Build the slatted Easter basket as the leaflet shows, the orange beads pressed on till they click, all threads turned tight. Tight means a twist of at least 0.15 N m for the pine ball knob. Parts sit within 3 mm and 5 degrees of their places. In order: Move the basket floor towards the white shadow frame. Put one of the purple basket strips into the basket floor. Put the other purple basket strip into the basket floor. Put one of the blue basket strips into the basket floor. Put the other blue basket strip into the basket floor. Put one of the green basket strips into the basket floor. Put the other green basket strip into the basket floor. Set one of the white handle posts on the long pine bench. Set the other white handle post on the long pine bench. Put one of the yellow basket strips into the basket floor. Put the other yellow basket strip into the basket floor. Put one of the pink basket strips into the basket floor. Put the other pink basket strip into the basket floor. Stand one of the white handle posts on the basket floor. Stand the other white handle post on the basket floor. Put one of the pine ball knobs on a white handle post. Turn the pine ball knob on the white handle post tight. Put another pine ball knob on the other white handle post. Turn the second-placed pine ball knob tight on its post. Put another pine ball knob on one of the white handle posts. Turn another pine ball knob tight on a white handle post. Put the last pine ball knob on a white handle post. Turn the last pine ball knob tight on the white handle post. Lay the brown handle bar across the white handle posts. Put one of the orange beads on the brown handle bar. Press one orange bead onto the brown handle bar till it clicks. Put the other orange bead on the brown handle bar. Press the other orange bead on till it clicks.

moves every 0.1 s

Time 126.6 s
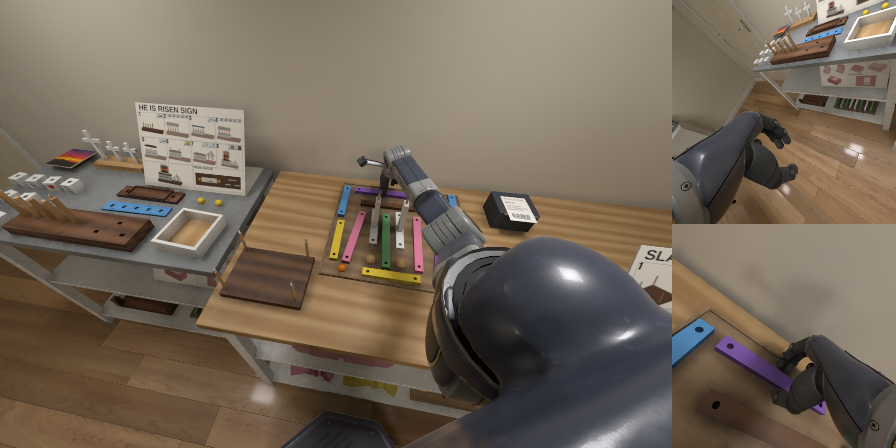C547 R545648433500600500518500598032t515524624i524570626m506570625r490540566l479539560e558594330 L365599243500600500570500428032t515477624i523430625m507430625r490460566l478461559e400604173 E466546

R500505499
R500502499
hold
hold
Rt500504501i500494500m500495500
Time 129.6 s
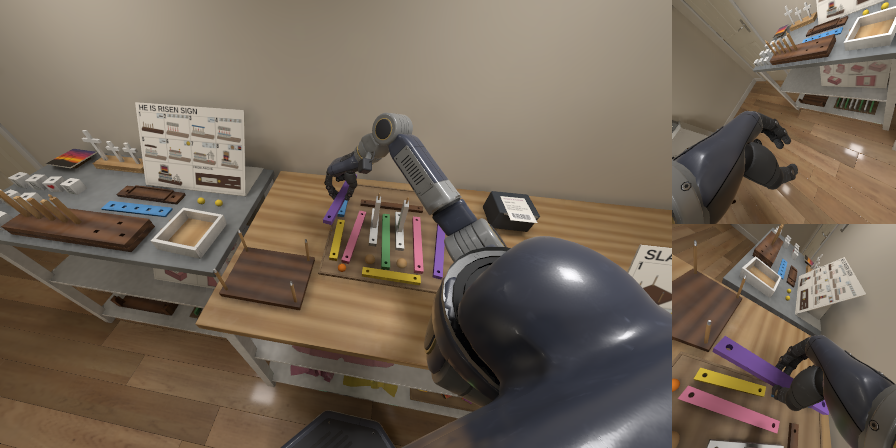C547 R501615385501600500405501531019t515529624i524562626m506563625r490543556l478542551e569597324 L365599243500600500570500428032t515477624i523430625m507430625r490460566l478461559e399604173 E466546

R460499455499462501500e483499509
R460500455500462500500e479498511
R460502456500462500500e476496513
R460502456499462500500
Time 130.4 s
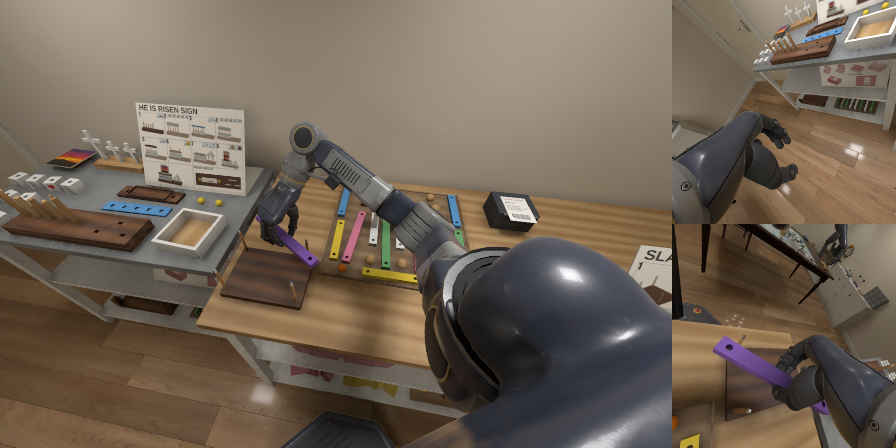C547 R468616349500600500428500430019t515529624i524562626m506563625r490543556l478542551e545594334 L365599243500600500570500428032t515477624i523430625m507430625r490460566l478461559e400604173 E466546

R463501457500464500500e454486508
R464501459500466500500e452485505
R470502465500471500500e460483503
R480505475499480500500e472486501
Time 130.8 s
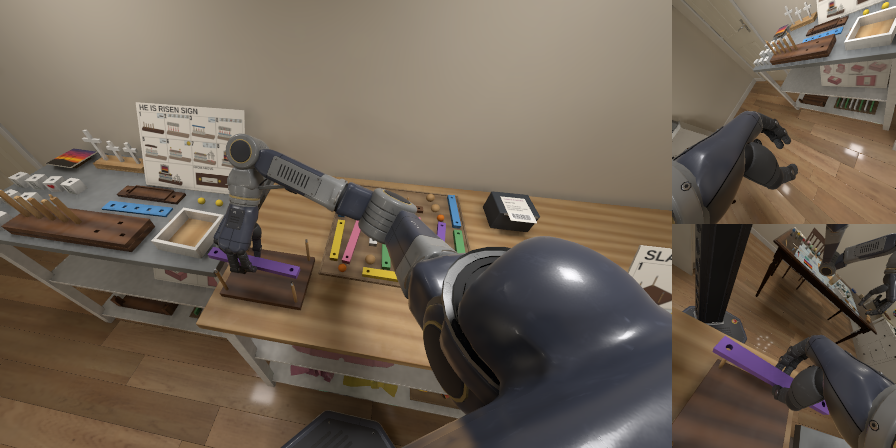C546 R452618330501600500476501403019t515529624i524562626m506563625r490543556l478542551e526587337 L365600243500600500570500428032t515477624i523430625m507430625r490460566l478461559e400605173 E466546

R490507486499489501500e484495499
R497507495500495501500e494501498
R501505500e498502499
Re500500500
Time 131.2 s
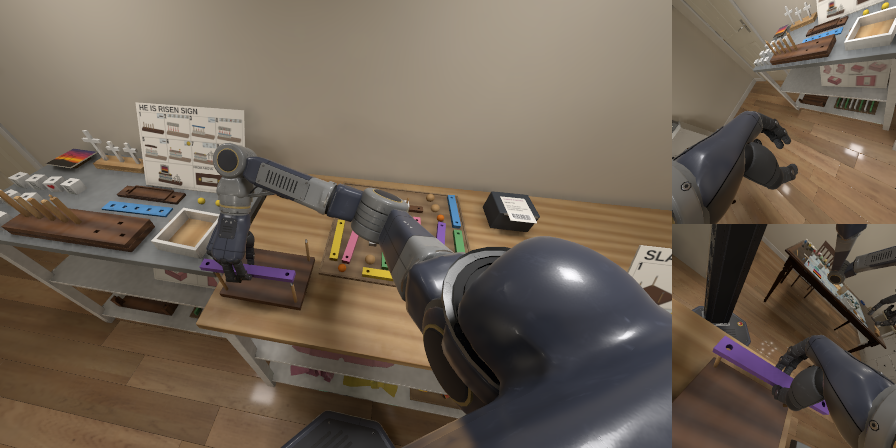C547 R449620328500600500483500402019t515529624i524562626m506563625r490543556l478542551e521586336 L365600243500600500570500428032t515477624i523430625m507430625r490460566l478461559e400604173 E466546

hold
hold
hold
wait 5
R503499500
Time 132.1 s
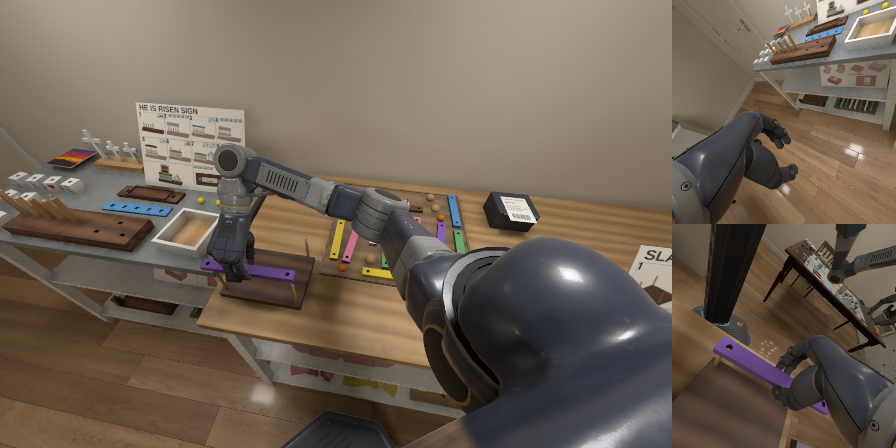C547 R450620328500600500482500402019t515529624i524562626m506563625r490543556l478542551e522586336 L365600243500600500570500428032t515477624i523430625m507430625r490460566l478461559e400604173 E466546

hold
hold
hold
R503501499500501500500
R505503498500502500500
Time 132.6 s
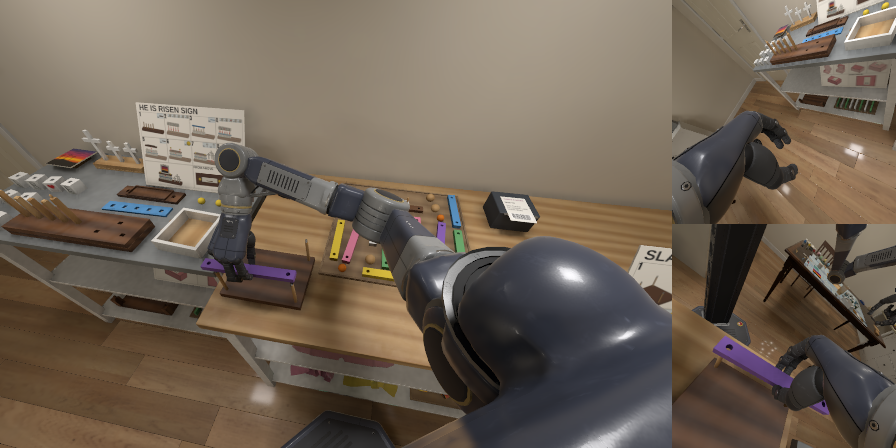C547 R450620328500600500482500402019t515529624i524562626m506563625r490543556l478542551e522586336 L365600243500600500570500428032t515477624i523430625m507430625r490460566l478461559e400604173 E466546

R506505498
R505506498500501500500
R503506499
R502506500
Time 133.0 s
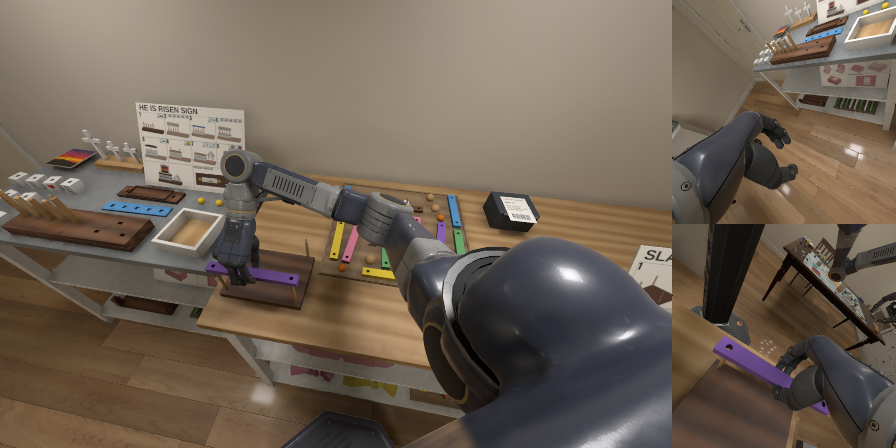C547 R452623328500600500480500402019t515529624i524562626m506563625r490543556l478542551e524589336 L365600243500600500570500428032t515477624i523430625m507430625r490460566l478461559e400604173 E466546

R502505500
R502503500
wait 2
R501499499
hold
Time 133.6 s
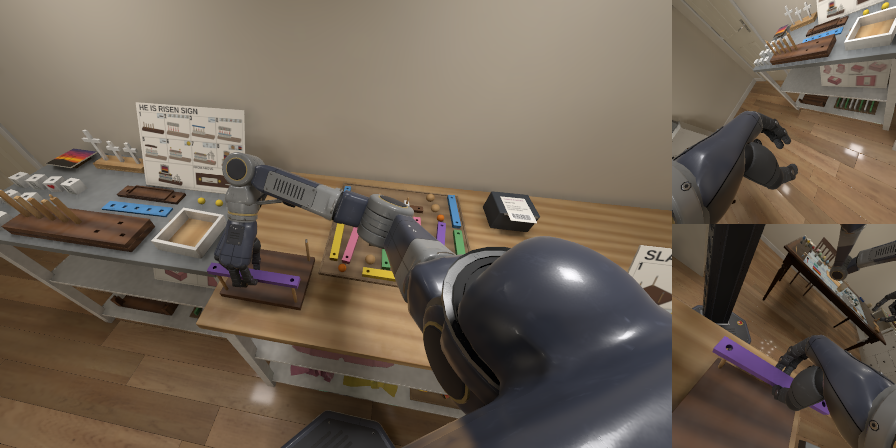C547 R452625328501600500480500402019t515529624i524562626m506563625r490543556l478542551e525589336 L365600243500600500570500428032t515477624i523430625m507430625r490460566l478461559e400604173 E466546

hold
hold
R501502500t505529489i498485494m499487494
R501506499t505531488i497484494m499486494
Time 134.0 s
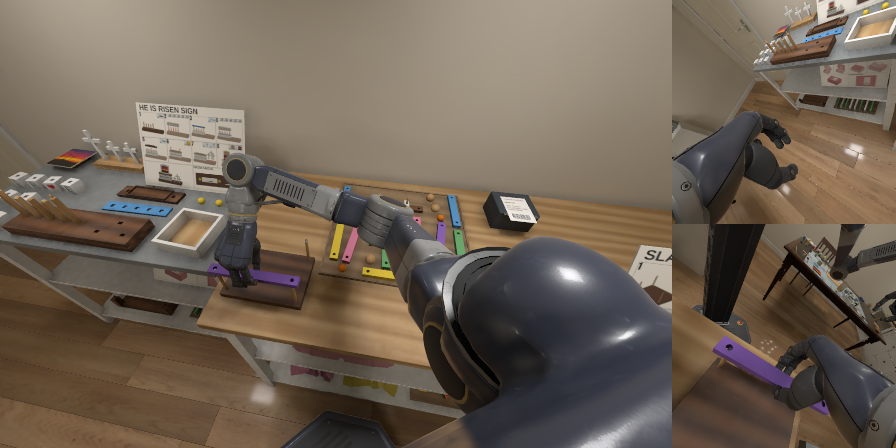C547 R452626328501600500480500402018t515529624i524562626m506562625r490543556l478542551e524590336 L365600243500600500570500428032t515477624i523430625m507430625r490460566l478461559e400604173 E466546

R501512499
R501518499i497484494
R501523500
R501525500
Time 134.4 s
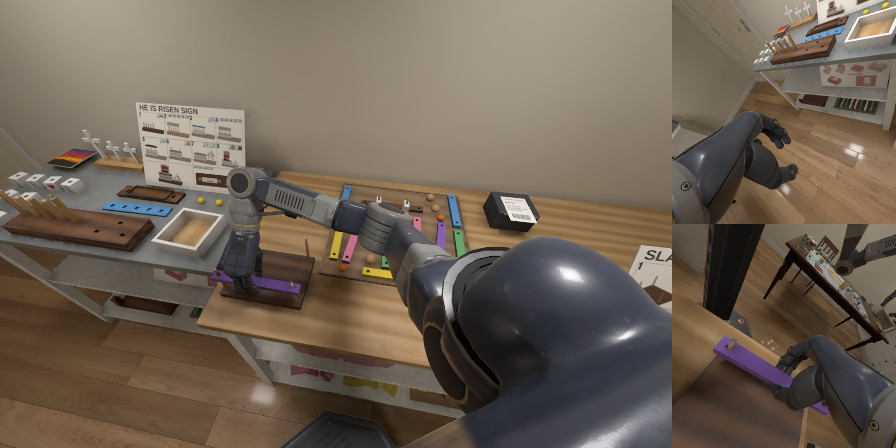C547 R451633328501600500480500402018t515529624i524562626m506562625r490543556l478542551e525593334 L365600243500600500570500428032t515477624i523430625m507430625r490460566l478461559e400604173 E466546

R501525499
R501524499e502507496
R501521500e500505497
R502517500e500505497
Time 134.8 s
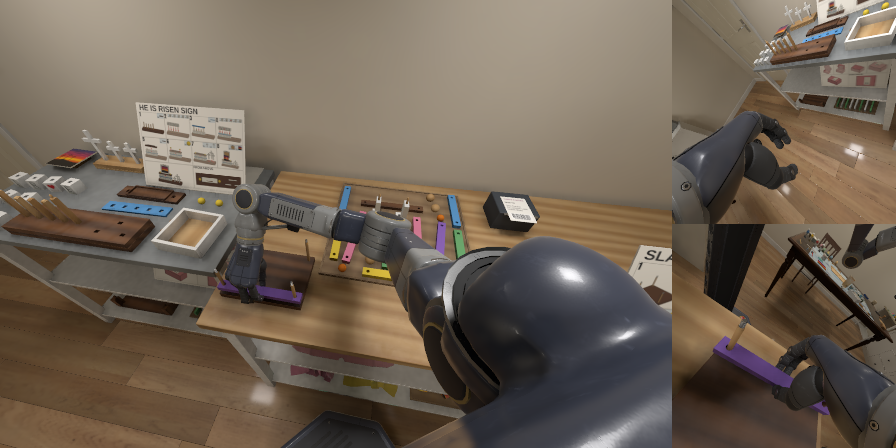C547 R451645328501600500480500402018t515529624i524562626m506562625r490543556l478542551e525597332 L365600243500600500570500428032t515477624i523430625m507430625r490460566l478461559e400604173 E466546

R501511499e499503498
R501505500
hold
R502501500
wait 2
Rt502516495i499492497m499493497
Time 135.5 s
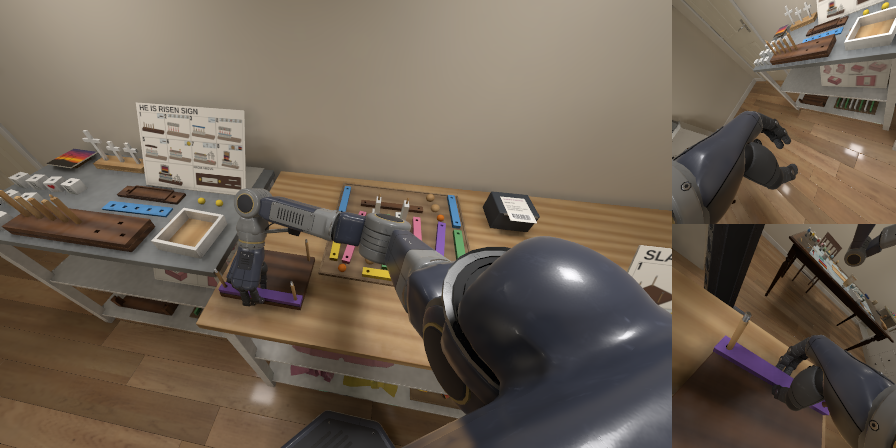C546 R451647328500600500480500402019t515529624i524562626m506562625r490543556l478542551e525598332 L365600243500600500570500428032t515477624i523430625m507430625r490460566l478461559e400605173 E466546

Rt500499500i500499500m500499500
Rt500498500i500501500m500501500
Rt500497500i500503500m500503500
Rt500497500i500504500m500504500
Rt500494500i500507500m500506500r500499502l500499501
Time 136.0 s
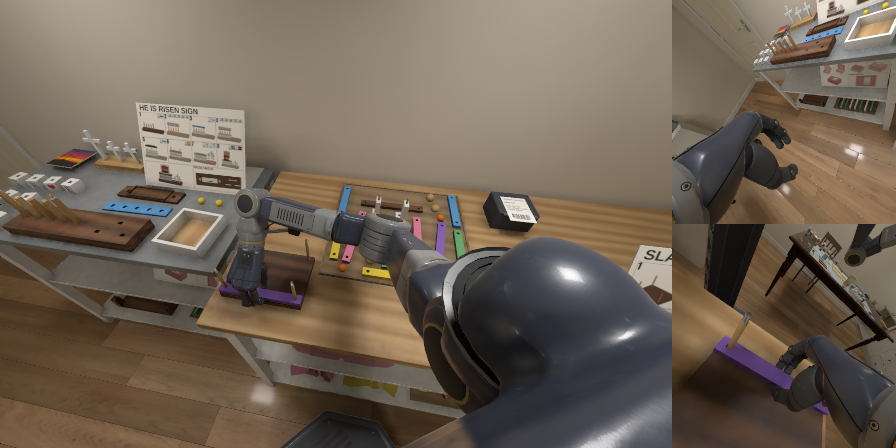C546 R451647328500600500480500402024t515527624i524565626m506566625r490543556l478542551e525598332 L365600243500600500570500428032t515477624i523430625m507430625r490460566l478461559e400605173 E466546

Rr501497503l501497503
Ri500503500r500498506l500498504
Rt501495501r500499504l501499506
Rr500500503l501500505
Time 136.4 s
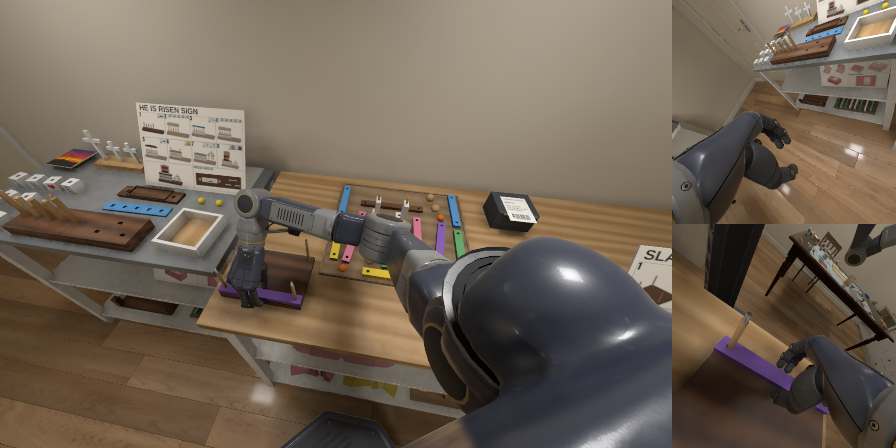C546 R451647328500600500480500402032t514524624i524570626m506570625r490540560l478540554e525598332 L365600243500600500570500428032t515477624i523430625m507430625r490460566l478461559e400605173 E466546

Rr500500502
Rr500500502l500500502
R502497500499501500500r500500502
R503492501499502500500r500500502
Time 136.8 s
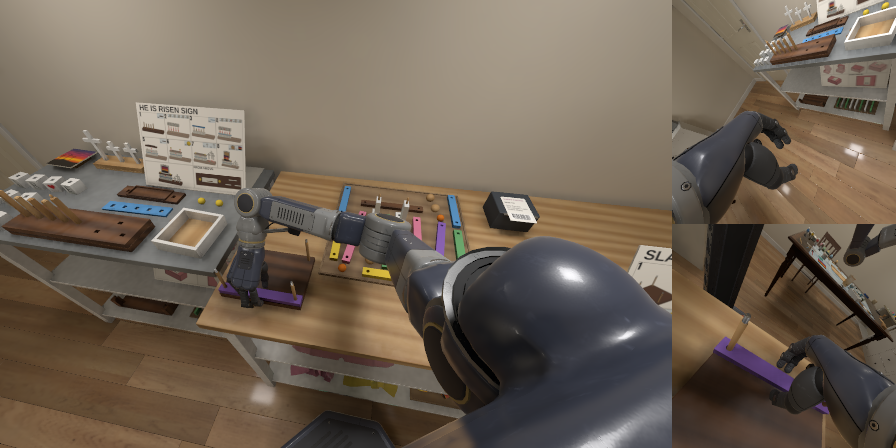C546 R452646328501600499479500402035t515520625i524570626m506570625r490540564l478540559e525598332 L365600243500600500570500428032t515477624i523430625m507430625r490460566l478461559e400604173 E466546

R508481502500507500500t500501500r500500502l501500501
R515468504500515500500t500503500r500500502
R524458507500524501500
R531453509500532501500e548500500
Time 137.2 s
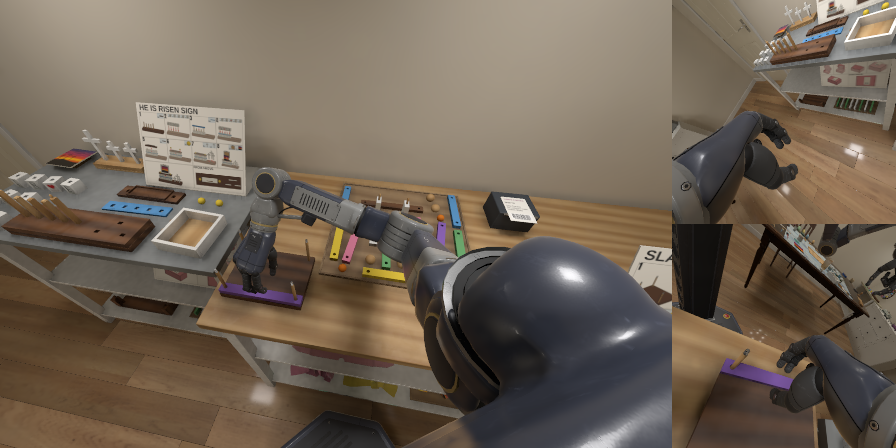C547 R459631330500600500453500412033t515523625i524570626m506570625r490540566l479539560e536598332 L365600243500600500570500428032t515477624i523430625m507430625r490460566l478461559e400604173 E466546

R535451510500536500500e550499497
R536451510499538500500e546497494
R536456510499539500500
R536463511499539499500
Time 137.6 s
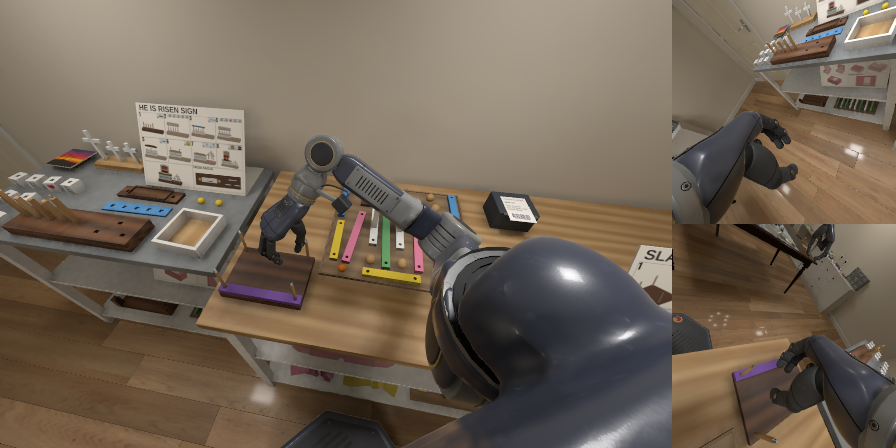C547 R474611335499600500412499453032t515523625i524570626m506570625r490540566l479539560e557597330 L365599243500600500570500428032t515477624i523430625m507430625r490460566l478461559e400604173 E466546

R538473511499541499500
R540485511500543500500
R541493511500544500500e536508472
R541496512499544500500e532506472
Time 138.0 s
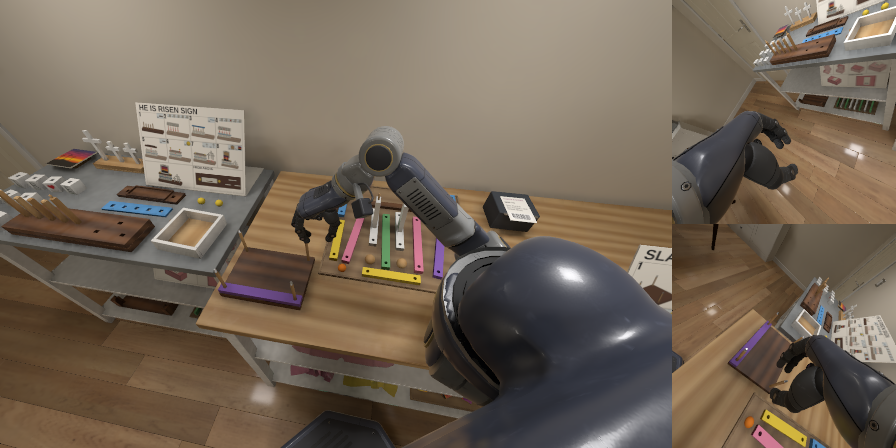C546 R492605340499600500401499517032t515523625i524570626m506570625r490540566l479539560e573600319 L365599243500600500570500428032t515477624i523430625m507430625r490460566l478461559e399604173 E466546

R540497512499544500500
R540498512500544499500
R541498512500545499500
R541498512500545500500
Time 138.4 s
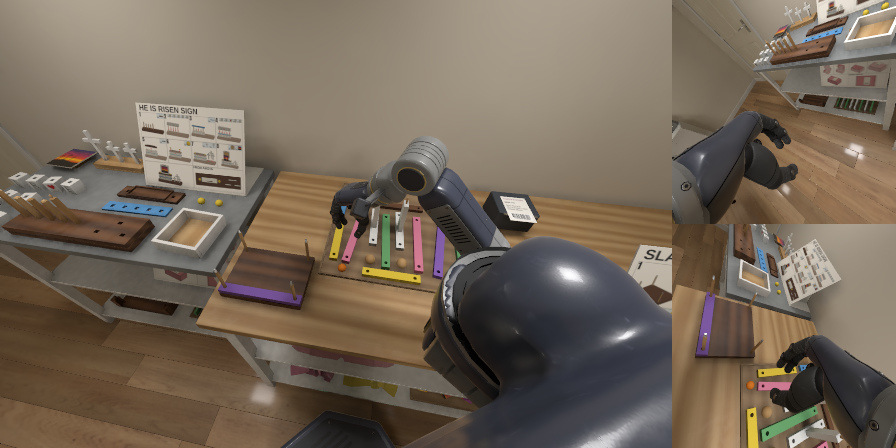C546 R510604346499600500434499575032t515523625i524570626m506570625r490540566l479539560e583603308 L365599243500600500570500428032t515477624i523430625m507430625r490460566l478461559e399604173 E466546

R541499512500544500500e510497490
R541501512499544499500e517485494
R541502513499545499500e522473498
R541502513500545499500e525461501
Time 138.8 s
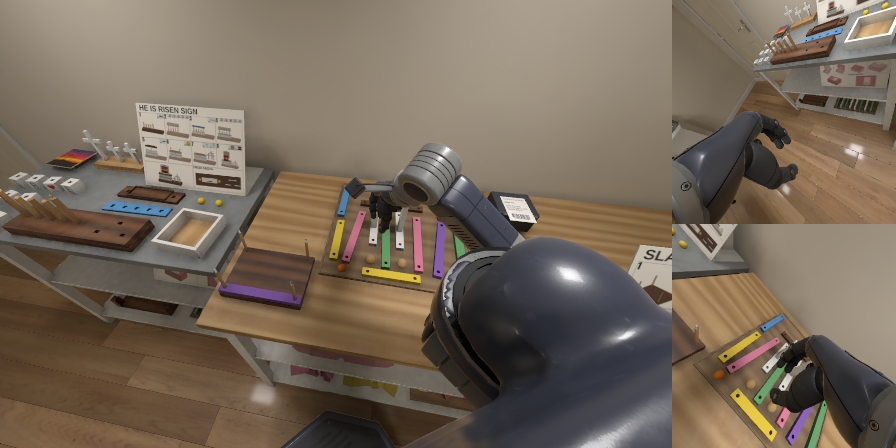C546 R527604352499600500496500600032t515523625i524570626m506570625r490540566l479539560e590598304 L365599243500600500570500428032t515477624i523430625m507430625r490460566l478461559e399604173 E466546

R541502512500545499500e524453504
R541501512500545499500e520450506
R540503512500544500500e512450507
R540505512500544500500e508451507
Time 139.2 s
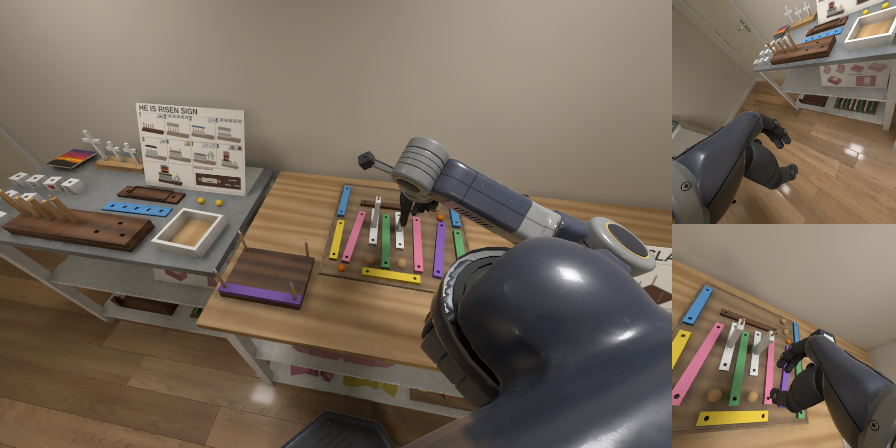C546 R545606357500600500560500580032t515523625i524570626m506570625r490540566l479539560e599577306 L365600243500600500570500428032t515477624i523430625m507430625r490460566l478461559e399604173 E466546

R540512512500544500500e505456506
R539523512500543500500e500465507
R538534512500542500500e495473510
R537541511500541500500e493479512
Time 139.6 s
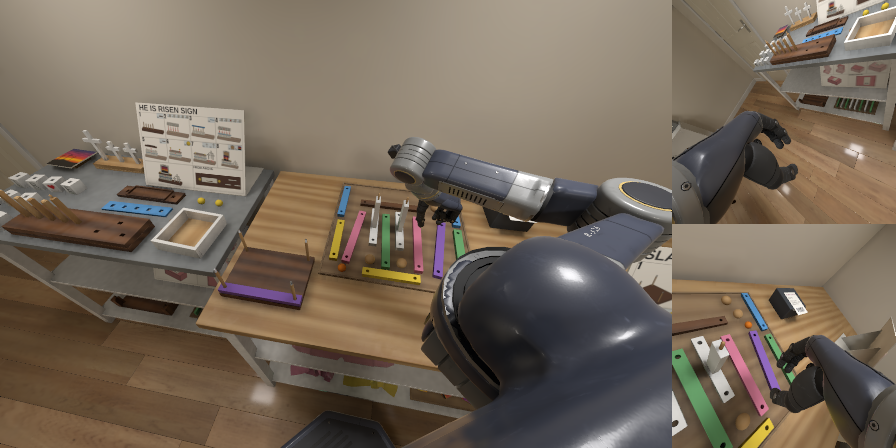C546 R562618363500600500596500527032t515523625i524570626m506570625r490540566l479539560e599562309 L365600243500600500570500428032t515477624i523430625m507430625r490460566l478461559e399605174 E466546

R537544511500540500500e489489515
R535544510500538500500e489508515 Le498500500
R529539508501532499500e492522510
R521532505501523499500e493524507
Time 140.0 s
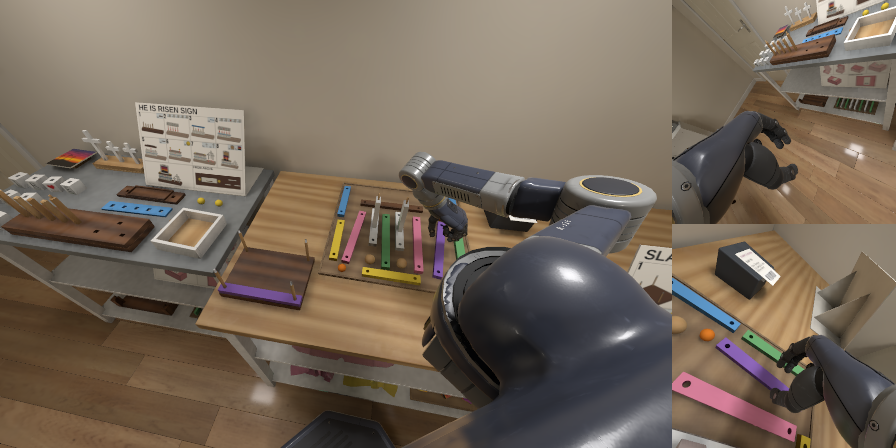C547 R576636367500600500597500475032t515523625i524570626m506570625r490540566l479539560e595563314 L365599243500600500570500428032t515477624i523430625m507430625r490460566l478461559e399604173 E466546

R513523503500514500500e494515506
R506513501e496507504
R501505499e498505502
R499501499
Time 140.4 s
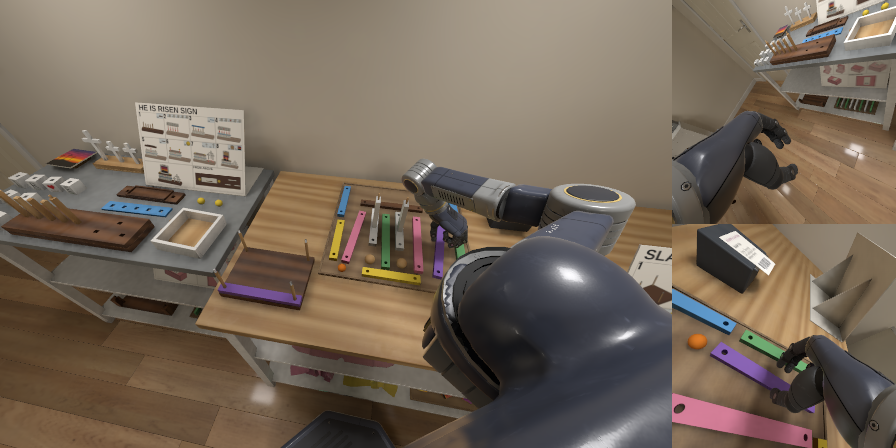C547 R579641368500600500594500467032t515523625i524570626m506570625r490540566l479539560e593568315 L365599243500600500570500428032t515477624i523430625m507430625r490460566l478461559e399604173 E466546

hold
R500499499
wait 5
R499499499
hold
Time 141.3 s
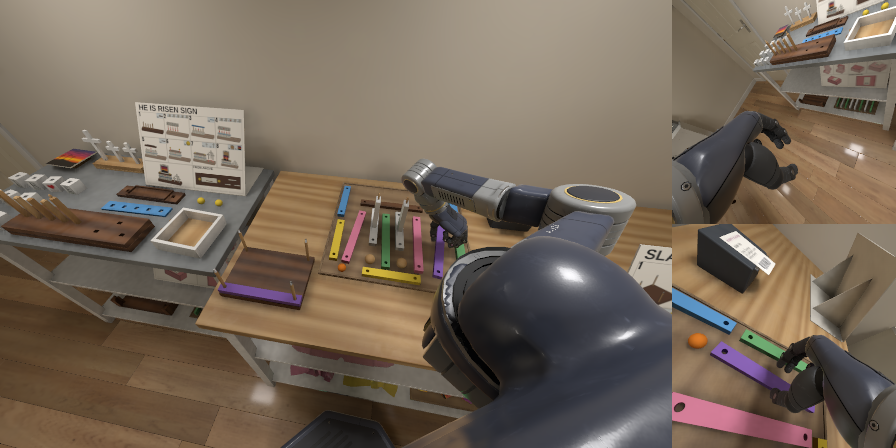C547 R578641368500600500594500467032t515523625i524570626m506570625r490540566l479539560e593568315 L365599243500600500570500428032t515477624i523430625m507430625r490460566l478461559e399604173 E466546

hold
hold
R501504500
R502508500
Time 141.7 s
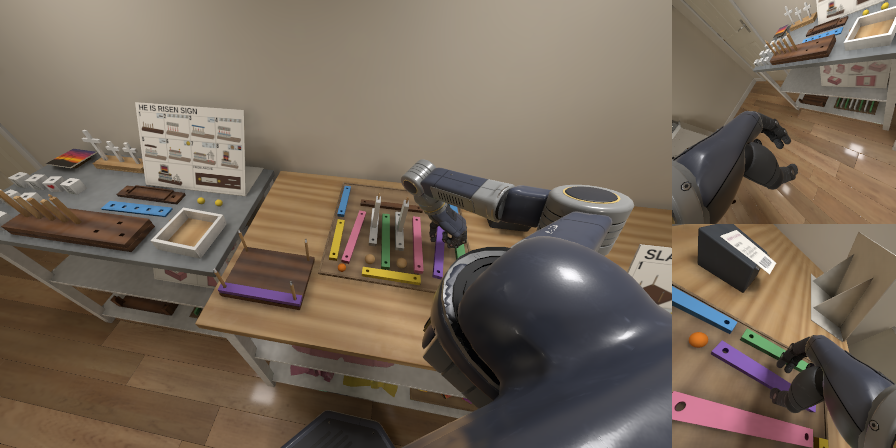C546 R578643368500600500594500467032t515523625i524570626m506570625r490540566l479539560e593568316 L365599243500600500570500428032t515477624i523430625m507430625r490460566l478461559e399604173 E466546

R502511500
R502512499
R501511499
R500509499
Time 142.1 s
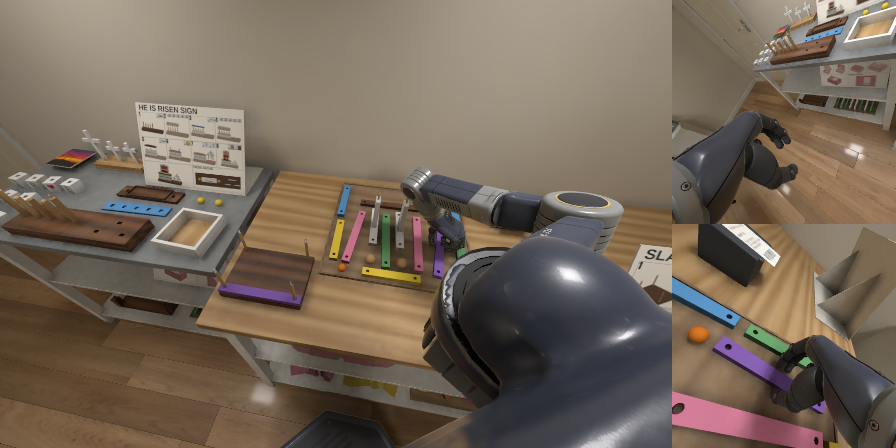C547 R579647368500600500594500467032t515523625i524570626m506570625r490540566l479539560e593571316 L365599243500600500570500428032t515477624i523430625m507430625r490460566l478461559e399604173 E466546

R500506499
R501504499
hold
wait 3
Rt500506500i500493500m500495500
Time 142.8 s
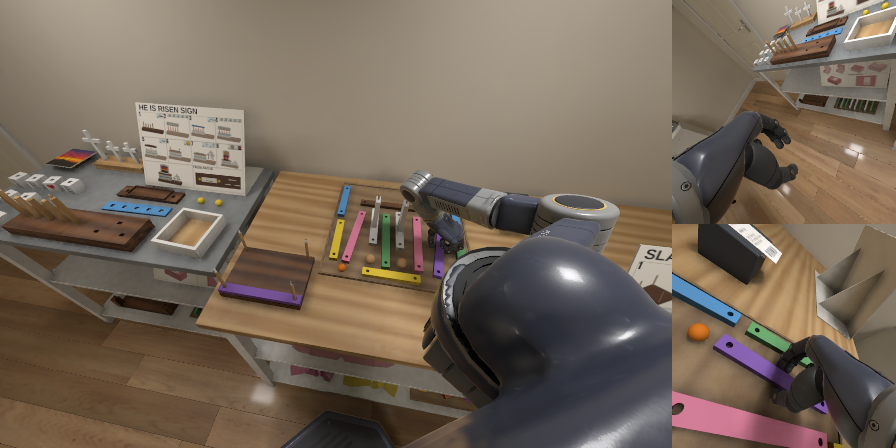C546 R579649368500600500594500467032t515523625i524570626m506570625r490540566l479539560e592573316 L365599243500600500570500428032t515477624i523430625m507430625r490460566l478461559e399604173 E466546

hold
Rt500507500i500493500m500495500
Rt500507499i500493499m500495500
Rt500502499i500498499m500495500
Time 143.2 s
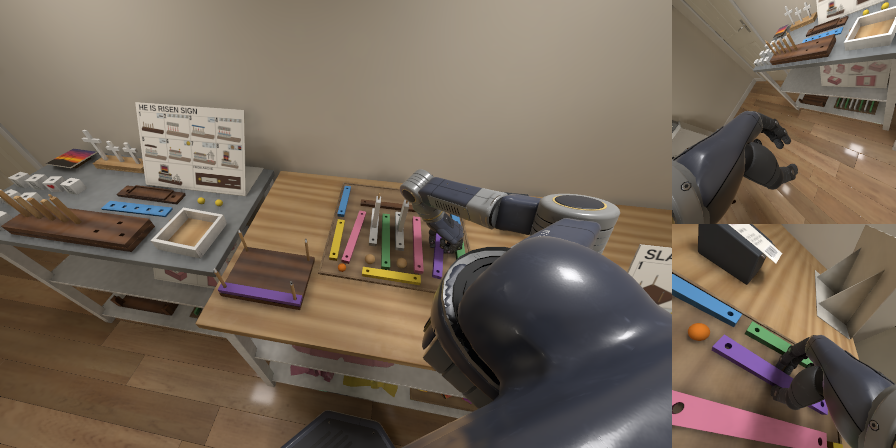C546 R579649368500600500594500467023t516527625i524564626m506565625r490540566l479539560e592573316 L365599243500600500570500428032t515477624i523430625m507430625r490460566l478461559e399604173 E466546

Rm500495500
Rt500511497i499495498m500497498r500500499l500500499
Rt501520495i498491498m500495497r500500497l500500497
Rt502526492i498488497m500492496
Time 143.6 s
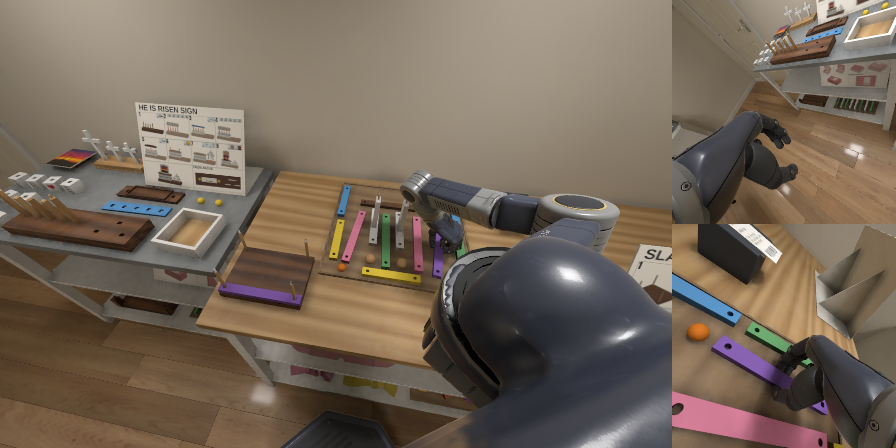C546 R579649368500600500594500467020t515528624i524562625m506563625r490540565l479540559e592573316 L365599243500600500570500428032t515477624i523430625m507430625r490460566l478461559e399604173 E466546

Rm499491496r500500497
R500497499t502523493m499490496r500500497l501500498
R499491499500499500500l501501498
R494479499500497500500i498487496r500500497l501501498e501485502
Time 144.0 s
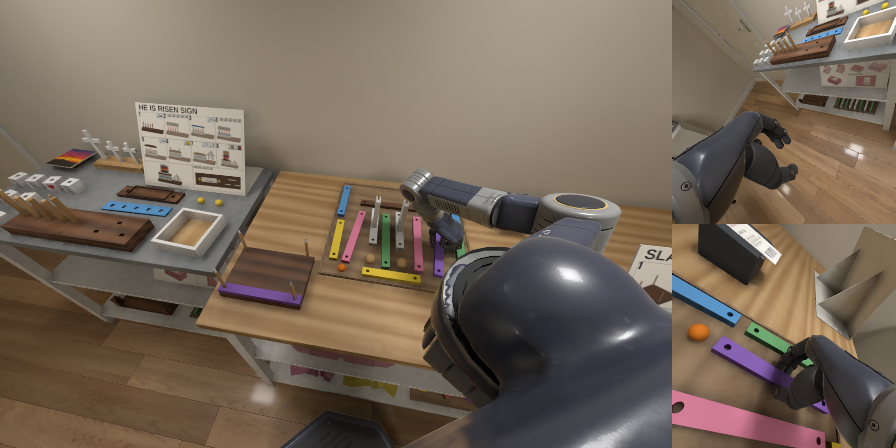C547 R579648368500600500595500468019t515529625i524562626m506563625r490540561l479540556e592572315 L365599243500600500570500428032t515477624i523430625m507430625r490460566l478461559e399604173 E466546

R488465499500495500500r500500497l500500498
R480455498501492500500e501472502
R473449497500489500500r500501498l500500498e495455507 Le501499500
R470447497500488500500e487437509
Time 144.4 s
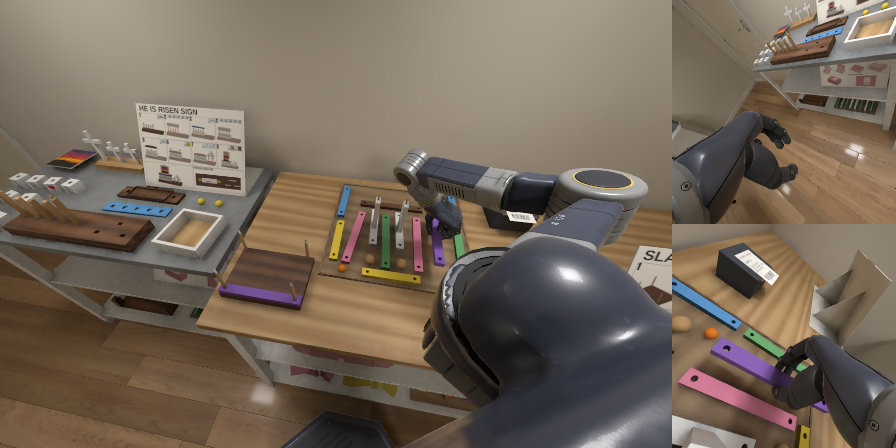C546 R570630367500600500598500479019t515529625i525562626m506563625r490540558l479540553e592558317 L365600243500600500570500428032t515477624i523430625m507430625r490460566l478461559e399605173 E466546

R469447497500488500500e485445506
R466449497499487500500r499501499l500501499e489472504
R463455496499485500500e493495506
R458466496500482501500e489505512
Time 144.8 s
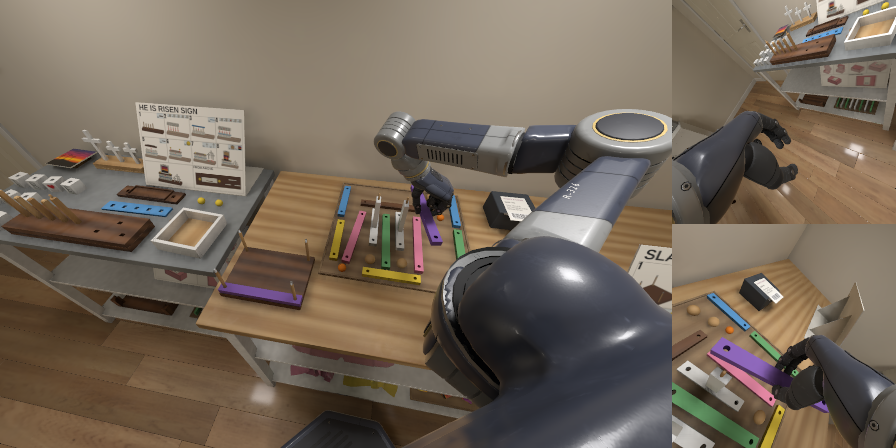C546 R555608366501600500600499500019t515529625i525562626m506563625r490541557l478541552e588543320 L365599243500600500570500428032t515477624i523430625m507430625r490460566l478461559e399604173 E466546

R450479497500479501500t503523493r500501499l500501499e482506518
R443490496500477500500e475507523
R440494496500476500500e469508525
R439496495500475500500e466507524
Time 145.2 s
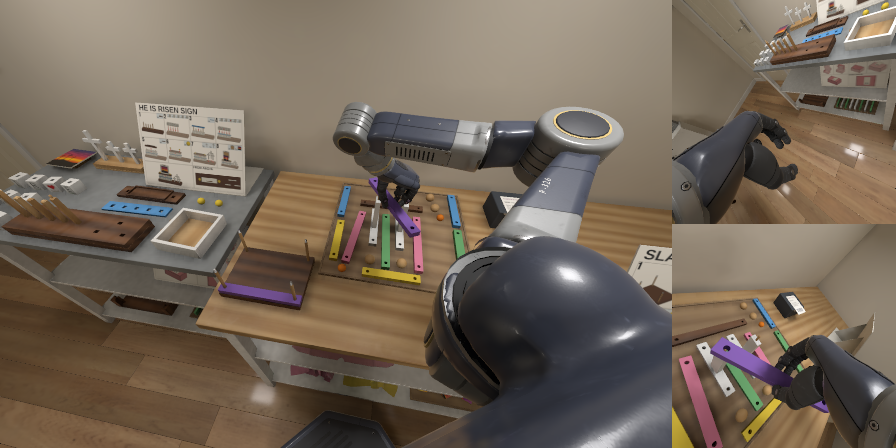C547 R531601365500600500594500533019t515529625i525562626m506563625r490542556l478542551e577546329 L365599243500600500570500428032t515477624i523430625m507430625r490460566l478461559e399604173 E466546

R439499494500475500500e463504522
R439500494500475501500e461501519
R439501495500475501500e461499516
R439503495500475501500e458495513
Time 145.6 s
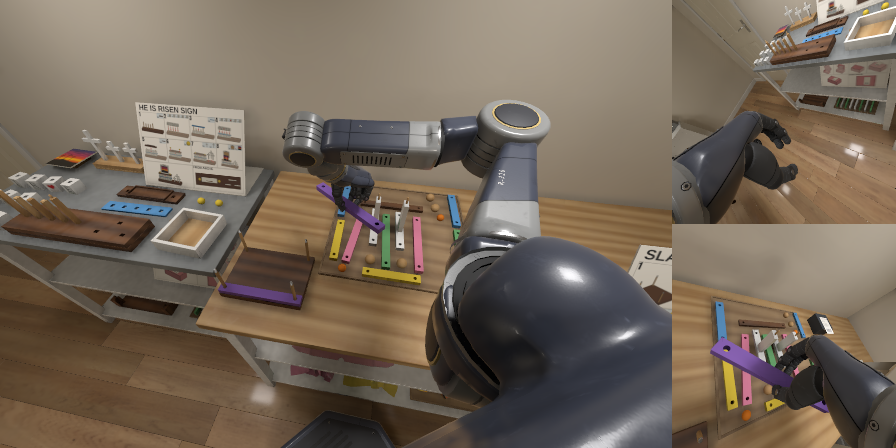C547 R504601363500600500575500566019t515529625i525562626m506563625r490542556l478542551e560547337 L365599243500600500570500428032t515477624i523430625m507430625r490460566l478461559e400604173 E466546

R440505495500476500500t504523492r500501499e458485508
R442509496500476500500e459486505
R443514496500476501500e462500505
R446520496500478501500e463510505
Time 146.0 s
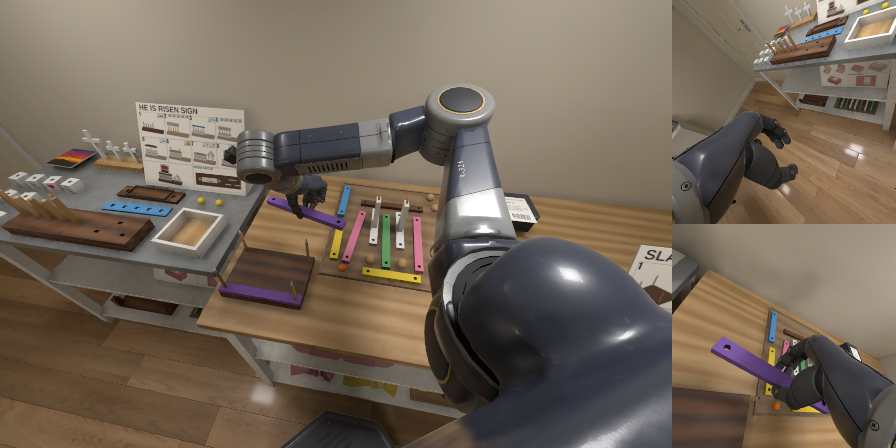C546 R477606361501600500545500589019t515529625i525562626m506563625r490543556l478542551e542543340 L365599243500600500570500428032t515477624i523430625m507430625r490460566l478461559e400604173 E466546

R450526496500479501500e466516504
R459527497500482501500
R471524498500488501500e481521502
R484518498501493501500e488517501
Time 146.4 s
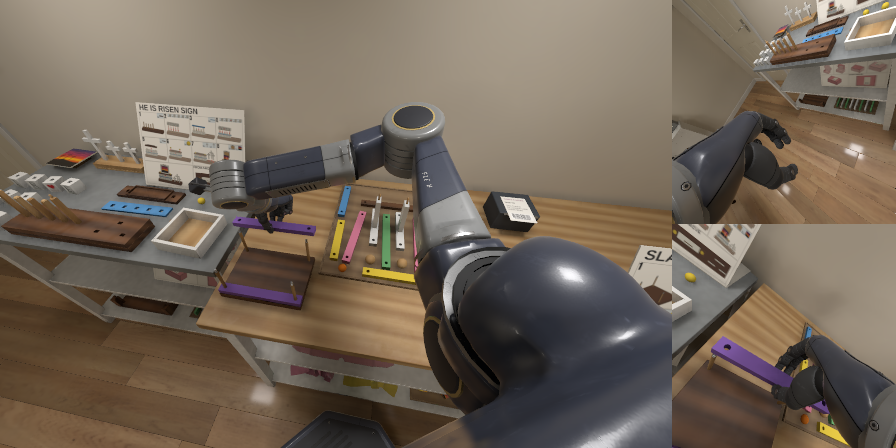C547 R459617360501600499521500598019t516529625i525562626m506563625r490543555l478542551e530551342 L365600243500600500570500428032t515477624i523430625m507430625r490460566l478461559e400604173 E466546

R495511499
R501505500
R502502500500500501500
hold
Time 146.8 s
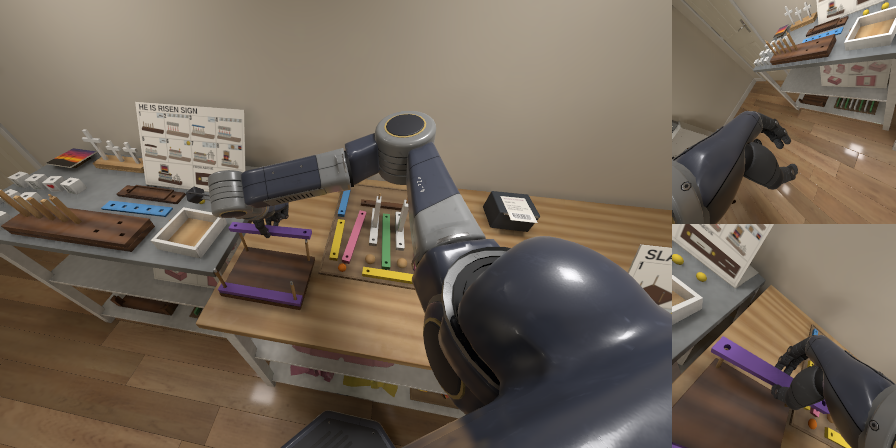C547 R457620360500600500518500598019t516529625i525562626m506563625r490543555l478542551e528553342 L365599243500600500570500428032t515477624i523430625m507430625r490460566l478461559e400604173 E466546

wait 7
R502499500
hold
hold
hold
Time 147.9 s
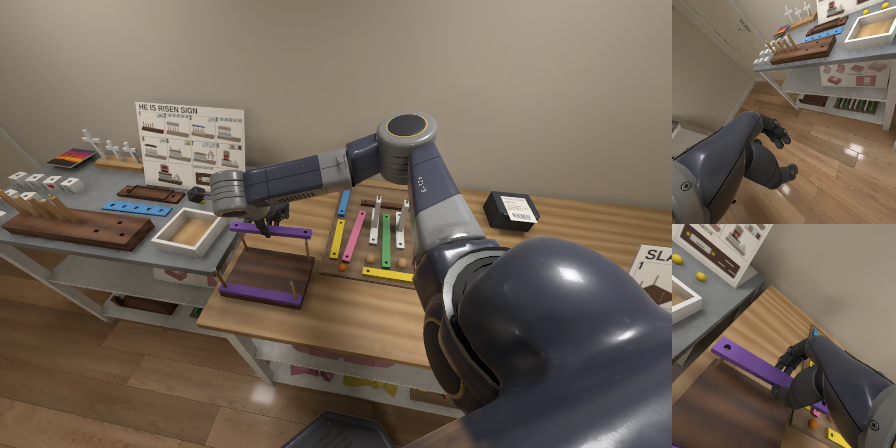C547 R457620360500600500518500598019t516529625i525562626m506563625r490543555l478542551e529553342 L365599243500600500570500428032t515477624i523430625m507430625r490460566l478461559e400604173 E466546

R501502500501501502500
R502505501501502503500
R502508500
R502508500501501501500
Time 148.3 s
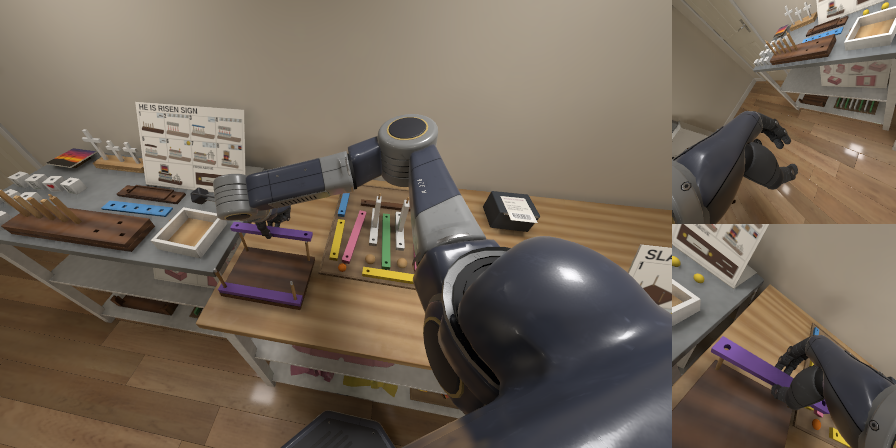C547 R457622360497600501520500598019t516529625i525562626m506563625r490543555l478542551e530554342 L365599243500600500570500428032t515477624i523430625m507430625r490460566l478461559e400604173 E466546

R501506500i497486495
R501504499
hold
hold
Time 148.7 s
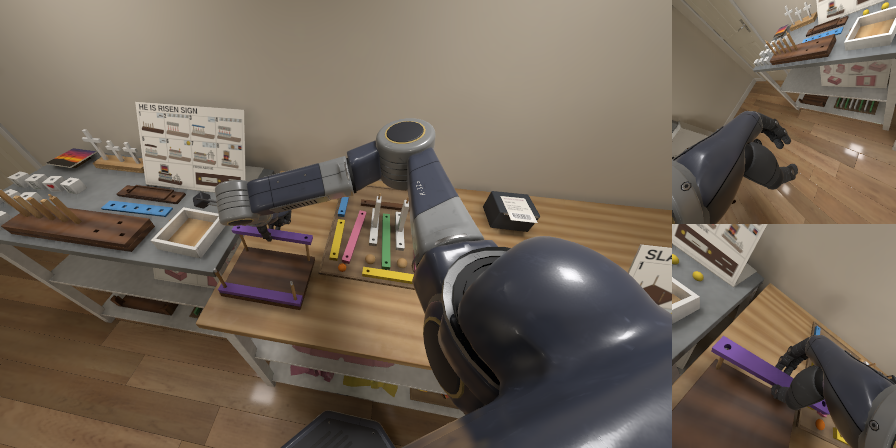C547 R457624360497600502520499598019t515529625i524562626m506563625r490543555l478542551e529556342 L365599243500600500570500428032t515477624i523430625m507430625r490460566l478461559e400604173 E466546

hold
R501502500t504530488i497483493m500487494
R501506500499500500500t504531488i497482493m500486494
R501513500t504532487
R501519500
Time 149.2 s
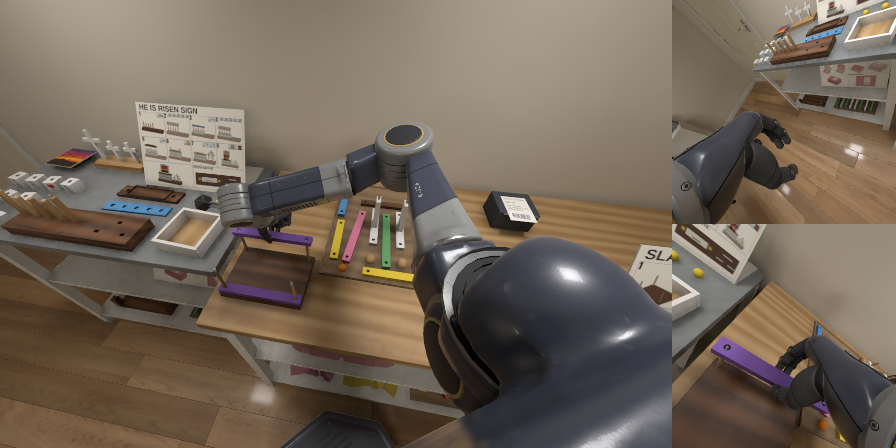C547 R457627360497600501520500598018t515529625i524562626m507563625r490543555l478542551e529558342 L365599243500600500570500428032t515477624i523430625m507430625r490460566l478461559e400604173 E466546

R501522499e497509501
R501523499
R501524500
R501524499
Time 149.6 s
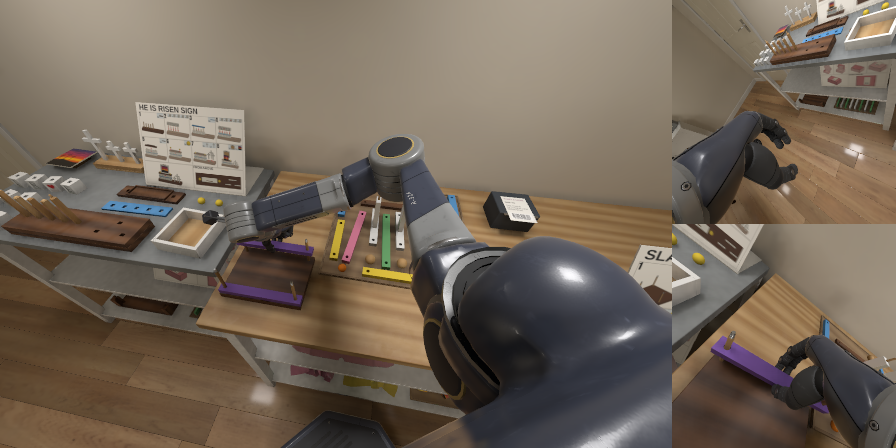C547 R457638360497600501520500598018t515529625i524562626m507563625r490543555l478542551e527563342 L365599243500600500570500428032t515477624i523430625m507430625r490460566l478461559e400604173 E466546

R501521499
R501517500
R501511500e497505499
R501505500e500499500
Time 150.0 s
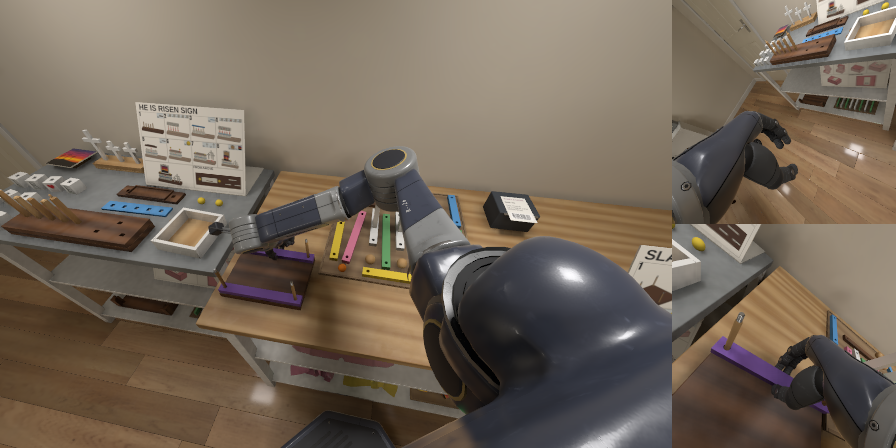C547 R457646360497600501520500598018t516529625i524562626m507563625r490543555l478542551e526568341 L365600243500600500570500428032t515477624i523430625m507430625r490460566l478461559e400604173 E466546

hold
R502500499
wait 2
Rt504524491i497487495m499489495
Rt501508498i499495499m499496499
Rt500499500i500501500m500501500
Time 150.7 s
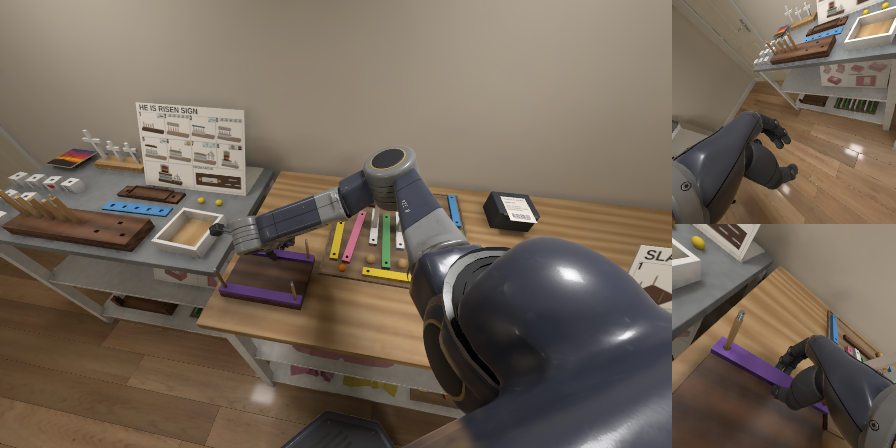C546 R457646360497600501520500598020t515528625i524562626m507563625r490543555l478542551e526568342 L365599243500600500570500428032t515477624i523430625m507430625r490460566l478461559e400604173 E466546

Rt500498500i500502500m500502500
Rt500497500i500503500m501503500
Rt500496500i500504500m500504500
Rt500496500i500506500m500505500r500498504l501498503
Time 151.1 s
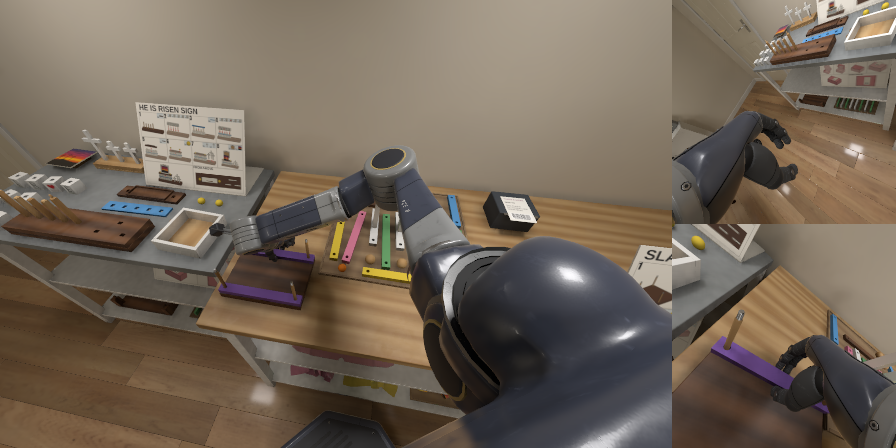C547 R457646360497600501520500598025t516526625i524566626m507566625r490543555l478542551e526568342 L365599243500600500570500428032t515477624i523430625m507430625r490460566l478461559e400604173 E466546

Ri500504500m499503500r500499503l500499503
Rt499497500r500498507l501498505
Rr500499504l500499503
Rt499499500
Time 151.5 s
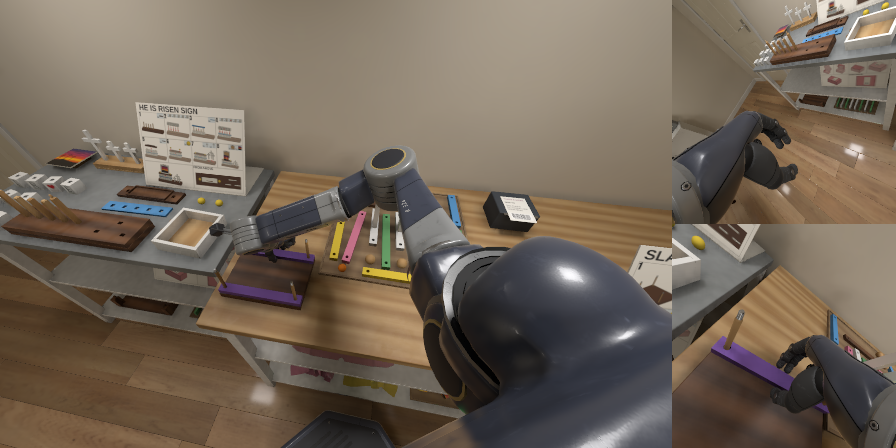C547 R457646360497600501520500598031t515524624i524569626m506569625r490540562l478540556e526568342 L365599243500600500570500428032t515477624i523430625m507430625r490460566l478461559e400604173 E466546

Ri500499500r500500502l500500502
R501499500r500500502
R501495500r500500502
R501489500r500500502l500500502
R503481501500498500500t500501500r500500502
